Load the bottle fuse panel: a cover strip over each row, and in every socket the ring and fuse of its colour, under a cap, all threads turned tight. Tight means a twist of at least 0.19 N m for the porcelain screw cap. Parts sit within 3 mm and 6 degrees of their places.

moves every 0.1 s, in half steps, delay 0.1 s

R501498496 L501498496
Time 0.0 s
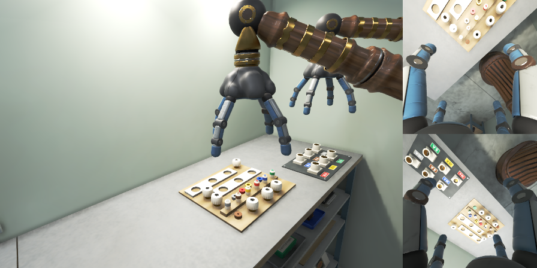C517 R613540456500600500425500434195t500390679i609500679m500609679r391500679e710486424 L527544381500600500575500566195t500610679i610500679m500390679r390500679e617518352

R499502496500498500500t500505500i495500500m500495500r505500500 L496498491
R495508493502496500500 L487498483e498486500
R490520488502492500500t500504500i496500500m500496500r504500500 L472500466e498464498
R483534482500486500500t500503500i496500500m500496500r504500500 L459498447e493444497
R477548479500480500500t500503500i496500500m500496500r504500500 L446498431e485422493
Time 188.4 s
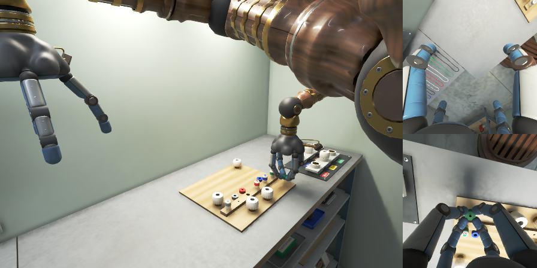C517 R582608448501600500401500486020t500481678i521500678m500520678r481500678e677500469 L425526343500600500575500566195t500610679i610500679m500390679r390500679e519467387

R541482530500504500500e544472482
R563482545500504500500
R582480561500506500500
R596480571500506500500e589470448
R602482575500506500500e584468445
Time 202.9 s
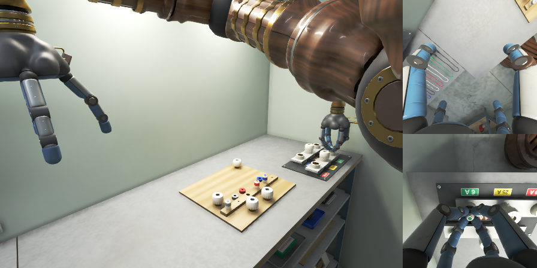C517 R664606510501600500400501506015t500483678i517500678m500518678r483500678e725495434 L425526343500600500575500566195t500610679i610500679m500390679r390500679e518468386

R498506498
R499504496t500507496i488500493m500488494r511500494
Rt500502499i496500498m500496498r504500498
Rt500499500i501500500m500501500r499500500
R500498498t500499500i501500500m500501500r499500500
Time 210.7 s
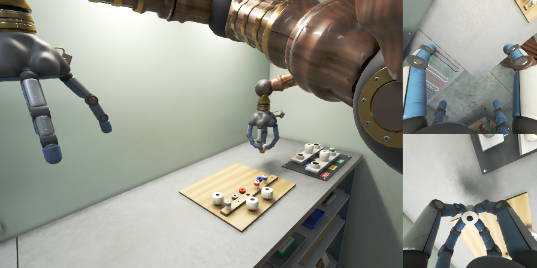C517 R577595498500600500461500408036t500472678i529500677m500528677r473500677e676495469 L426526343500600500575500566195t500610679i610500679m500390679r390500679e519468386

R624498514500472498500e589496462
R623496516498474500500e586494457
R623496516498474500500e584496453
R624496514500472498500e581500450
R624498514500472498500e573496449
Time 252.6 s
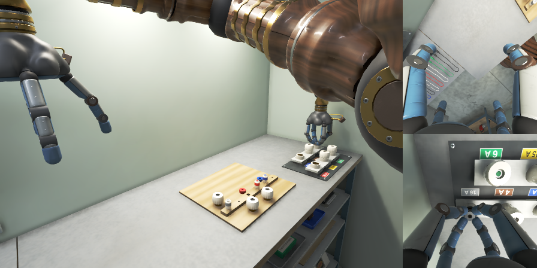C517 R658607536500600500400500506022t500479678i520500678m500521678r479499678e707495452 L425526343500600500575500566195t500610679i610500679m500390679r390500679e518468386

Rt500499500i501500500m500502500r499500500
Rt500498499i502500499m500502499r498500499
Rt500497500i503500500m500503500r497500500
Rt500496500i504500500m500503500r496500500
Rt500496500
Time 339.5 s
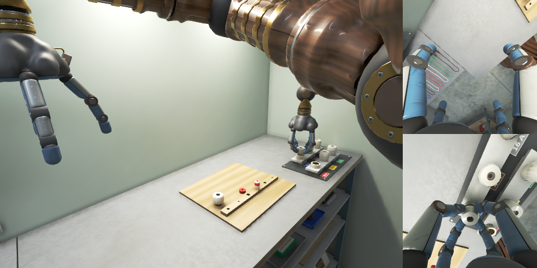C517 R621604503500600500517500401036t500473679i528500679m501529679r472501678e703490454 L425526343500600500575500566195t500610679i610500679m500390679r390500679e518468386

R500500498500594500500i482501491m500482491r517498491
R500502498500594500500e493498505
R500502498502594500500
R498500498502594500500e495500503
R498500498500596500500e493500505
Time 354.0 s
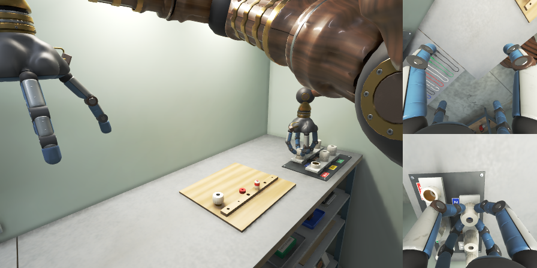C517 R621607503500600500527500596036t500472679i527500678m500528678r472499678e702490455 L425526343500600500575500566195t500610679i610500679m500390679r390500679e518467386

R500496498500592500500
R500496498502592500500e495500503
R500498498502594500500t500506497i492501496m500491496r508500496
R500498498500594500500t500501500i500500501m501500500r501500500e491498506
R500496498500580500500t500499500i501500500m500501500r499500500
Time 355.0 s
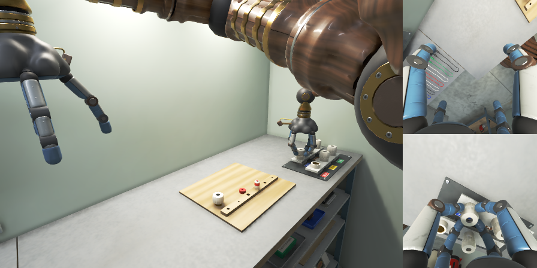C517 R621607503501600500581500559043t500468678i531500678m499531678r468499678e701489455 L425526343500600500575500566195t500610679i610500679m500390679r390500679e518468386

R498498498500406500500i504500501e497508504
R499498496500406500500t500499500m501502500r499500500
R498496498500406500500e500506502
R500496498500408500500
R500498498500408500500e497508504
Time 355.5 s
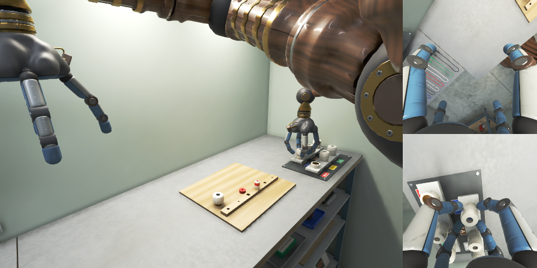C517 R621607503500600500504500600053t500464679i536500679m500536679r464500679e702490455 L425526343500600500575500566195t500610679i610500679m500390679r390500679e518467386

R501498496500406500500e495504503
R500498498500406500500
R500498498500408500500e493504505
R500496498500408500500
R499496496500408500500
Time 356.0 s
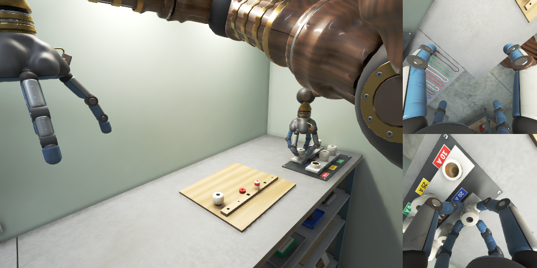C517 R621607503500600500424500565053t500464679i536500679m500536679r464500679e702491455 L425526343500600500575500566195t500610679i610500679m500390679r390500679e518468386

R499498496500408500500e497508504
R500500498500406500500
R500498498500406500500e491504506
R500498498500408500500
R500496498500408500500e493502505
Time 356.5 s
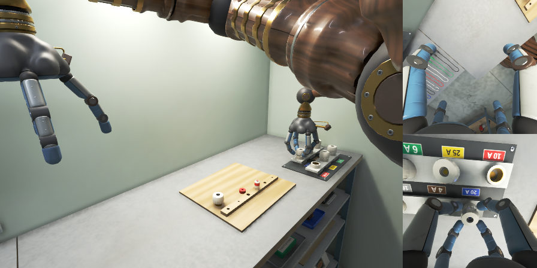C517 R621607503500600500402500481053t500464679i536500679m500536679r464500679e702492455 L425526343500600500575500566195t500610679i610500679m500390679r390500679e518468386

R501498496500408500500
R499498496500408500500e497508504
R499498496500406500500t500505500i495500500m500495500r505500500
R500496498502406500500t500511500i490500500m500489500r511500500e493502505
R500498498502414500500t500503499i495500498m500495498r504500498
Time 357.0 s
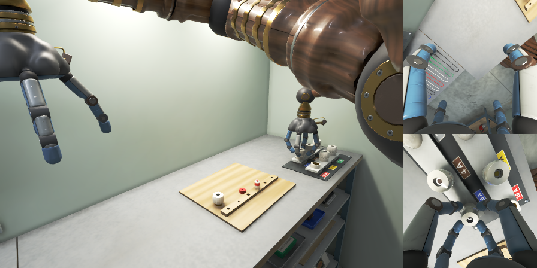C517 R620607503500600499453500412048t500466679i534500679m500534679r466500679e703492455 L425526343500600500575500566195t500610679i610500679m500390679r390500679e518468386

R500496498500448500500t500501500i499500500m500499500r501500500
R500498498500482500500t500502499i497500499m500497499r502500499
Rt500508498i490500497m500490497r510500497
Rt500512495i483500493m500483493r516500493
R500498498500508500500t500514494i480500490m500479490r520500491
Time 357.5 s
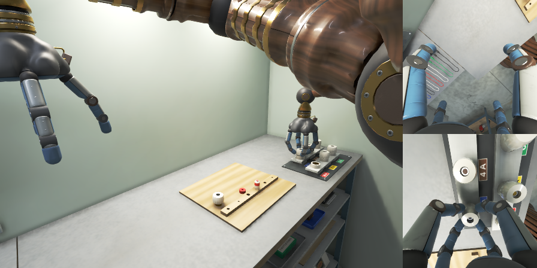C517 R621607503500600500484500401038t500472678i529500678m500530679r471500678e703493455 L425526343500600500575500566195t500610679i610500679m500390679r390500679e518468386

R498496498500540500500t500514493i479500489m501478489r520500490e493500505
R500496498500576500500t500512494i482500491m500481491r517500492
R501496496502592500500t500510495i484501492m499484492r514499493e495500503
R501496496502594500500t500511494i481501491m499481491r516499492
R498498498500594500500t500514493i479501489m499478489r520499490e491500506
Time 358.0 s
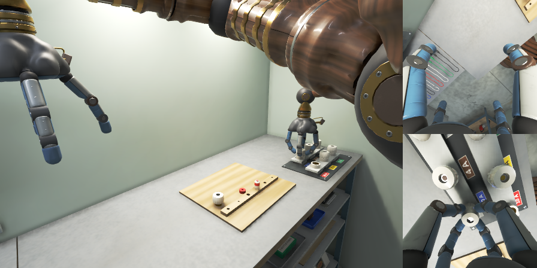C517 R621607503500600500433500426037t500472678i529499678m501529678r472500678e703492455 L425526343500600500575500566195t500610679i610500679m500390679r390500679e518467386

R498496498500594500500i478501489
R498496498500594500500e493500505
R498496498500594500500i478502489m498479489
R498496498500594500500e491500506
R498496498502594500500
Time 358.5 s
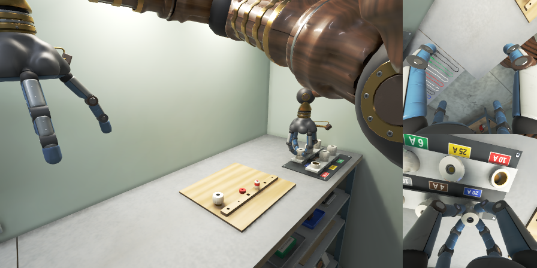C517 R621607503500600499400500507036t500472678i529499678m501528678r473500678e702491455 L425526343500600500575500566195t500610679i610500679m500390679r390500679e518468386

R498496498502594500500
R498496498500594500500e491502506
R498496498500594500500
R498496498500594500500e493500505
R498496498502594500500
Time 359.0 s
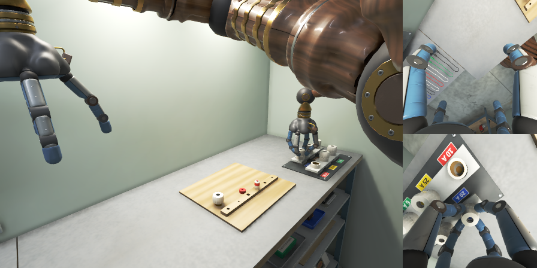C517 R621607503500600500444501583036t500472678i528499678m500528678r472500678e702491455 L425526343500600500575500566195t500610679i610500679m500390679r390500679e518468386

R498496498502594500500e493500505
R498496500500594500500
R498496500500594500500e491502506
R500496498502594500500
R500496498502594500500e491496504
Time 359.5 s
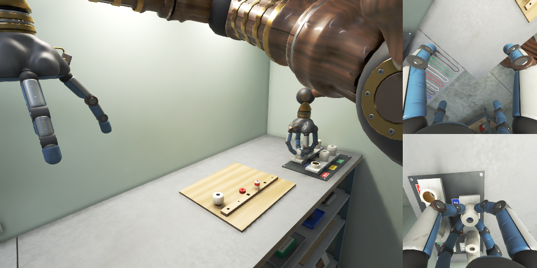C517 R621607502500600500530500595036t500472678i528499678m500528678r472500678e702490455 L425526343500600500575500566195t500610679i610500679m500390679r390500679e518468386

R500496500500594500500t500513494i481503490m498481491r518498491
R498496500500596500500i481505491r518496491
R498496500502596500500t500514493i480508490m494480490r520494490e493498505
R500496498502588500500i480509490m492480490r520491490
R500496498500556500500i482512491m488480490r520485490
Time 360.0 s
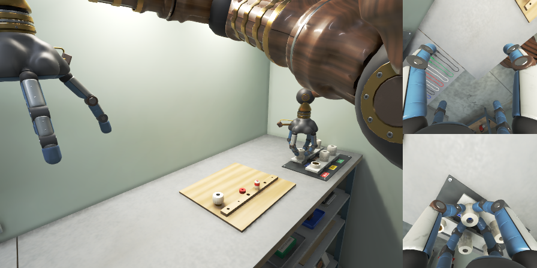C517 R620607503500600500593500537034t500473678i525494677m507527678r472509678e701489456 L425526343500600500575500566195t500610679i610500679m500390679r390500679e518468386

R501496494500522500500i484516491m484482490r521480489
Ri485519492m482482491r521477489
Rm480483491
Rt500511495i488511494m489486493r518486492
R501496494t500504498i496504498m496495498r506496498
Rt500499500i501500500m500501500r499500500
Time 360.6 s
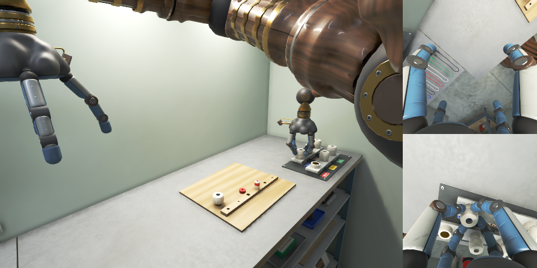C517 R620607503500600500597500523034t500473678i524492677m509526677r472512678e701489455 L425526343500600500575500566195t500610679i610500679m500390679r390500679e518468386

Rt500499500
Rt500498500i501501500m499502500r498499500
Rt500498500i501501500m499502500r497499500
Rt500494500i507503500m497506500r494497500
Rt500494500i510505500m495509500r493493501
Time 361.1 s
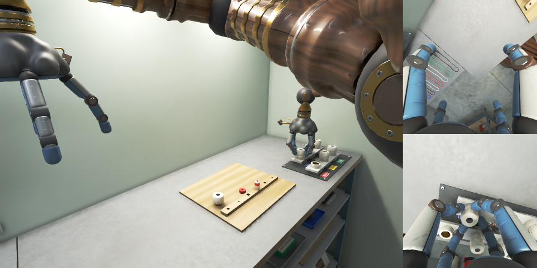C517 R621607503500600500598500521040t500469678i528490678m510529678r469512678e701489455 L425526343500600500575500566195t500610679i610500679m500390679r390500679e518468386

Rt500495500i511508501m493507501r495492501
Ri505506501m494504501r497493501
Rm496501501r499495500
Rr499497500
Rm499501500
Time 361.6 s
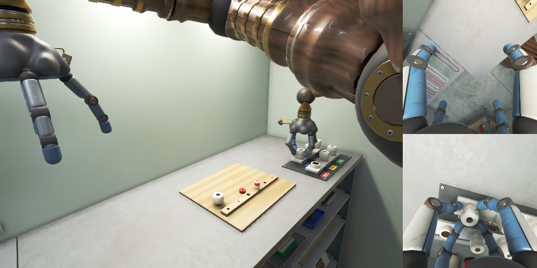C517 R621607503500600500598500521054t500463678i537499678m501537679r463501679e701489455 L425526343500600500575500566195t500610679i610500679m500390679r390500679e518468386

Ri500501500
Rm499500500
R500496498
R500488498
R499476496
R499464496e496480499
R498458498t500502500i498500500m500498500r502499500e494474499
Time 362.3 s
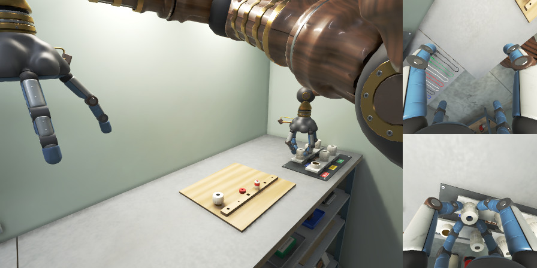C517 R620604503500600500598500521054t500463678i537500678m500537679r463501679e702486454 L425526343500600500575500566195t500610679i610500679m500390679r390500679e518467386

R497468495500496500500t500507500i493500500m500492500r508499500
R490484488500490500500t500502500i499500500m500499500r501500500
R474492477500474500500t500503499i495500498m500494498r506500498
R456496465500456498500t500501500i499500500m500498500r502500500
R436498449500440498500t500504501i497500501m500496501r504500501e463504525
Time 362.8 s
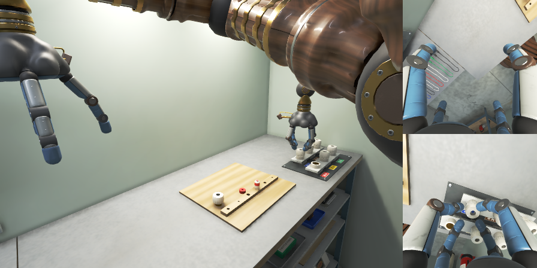C517 R616598500500600500594500535044t500468678i533500678m500532678r468500678e699484455 L426526343500600500575500566195t500610679i610500679m500390679r390500679e518468386

R419498436500430500500t500503501m500497501e454504530
R406498425500426500500t500504500i496500500m500496500r504500500e440506535
R403498420498426500500t500501500i498500500m500499500r501500500e429508539
R401498420498428500500t500505498i494500497m500493497r507500497e421508540
R401498422500428502500t500501500i499500500m500499500r501500500e418512537
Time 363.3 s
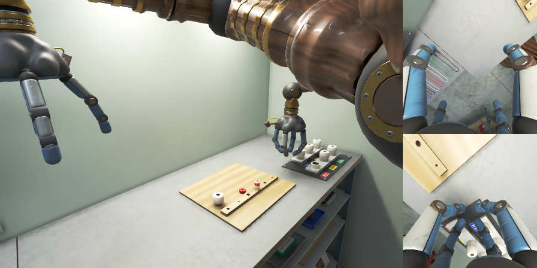C517 R592598481501600500551499586036t500472679i529500679m500528679r472500679e683484465 L425526343500600500575500566195t500610679i610500679m500390679r390500679e519467386

R401498420500426502500t500502499i497500499m500497499r503500499e410518536
R401498420498426500500t500504498i493500497m500493497r507500497e402516534
R399498422498426500500t500499501i500500501m500501501r499500501e396514531
R399498422500428502500t500499500i501500500m500500501r500500501e392514524
R403498422500428502500t500497501i503500502m500505502r495500502e391516518
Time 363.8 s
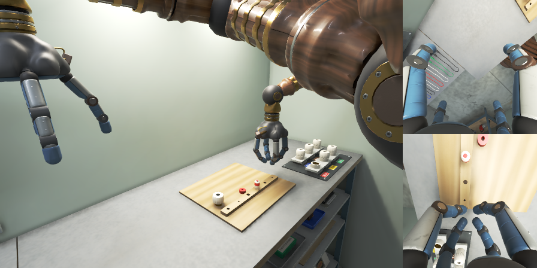C517 R564599460501600500482500598028t500475678i525500677m500523677r477500677e656487473 L425526343500600500575500566195t500610679i610500679m500390679r390500679e519468386

R407498423500426500500t500499501e391520514
R416498431500426500500t500499501e397516507
R428500441498428502500i500500501e412516501
R442508452498432502500e427520498
R456516463500440502500e443524499
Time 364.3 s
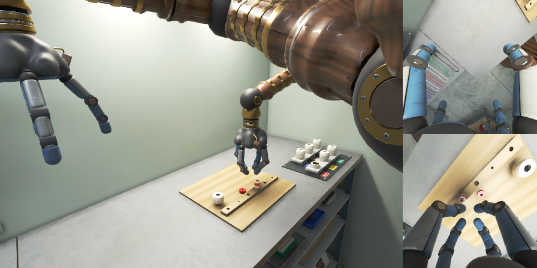C517 R541599442501600500422501563034t500473679i527500679m500527679r473500679e630490475 L425526343500600500575500566195t500610679i610500679m500390679r390500679e519468386

R472520474500456502500e460522498
R483516484500474500500e472514499
R493508493500488500500e486512499
hold
hold
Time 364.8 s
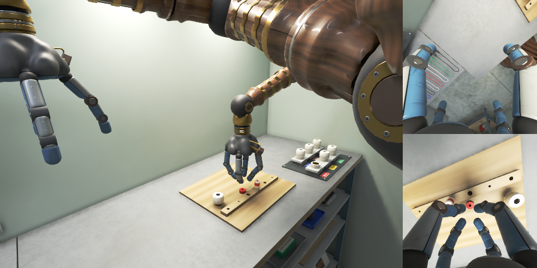C517 R535603438501600500407501537034t500473679i527500679m500527679r473500679e624493475 L425526343500600500575500566195t500610679i610500679m500390679r390500679e519467386

hold
R500498498
hold
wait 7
R500508502t500505500i495500500m500495500r505500500
R497518504m500490500r510500500
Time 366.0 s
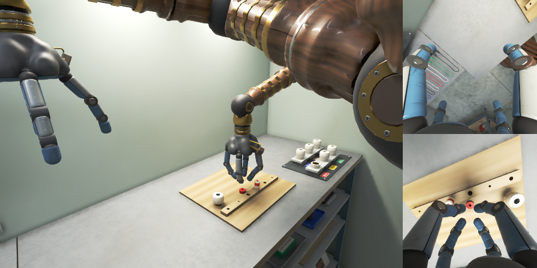C517 R535603438501600500407501537033t500473679i527500679m500527679r473500679e624494475 L425526343500600500575500566195t500610679i610500679m500390679r390500679e519467386

R498532502t500505500i494500500m500495500r507500500
R500540498t500505500i494500500m500495500r505500500
R502538498t500505500i495500500m500497500r503500500
R502530498t500503499i495500498m500495498r505500498e494518501
R501520496t500502500i498500500m500498500r502500500
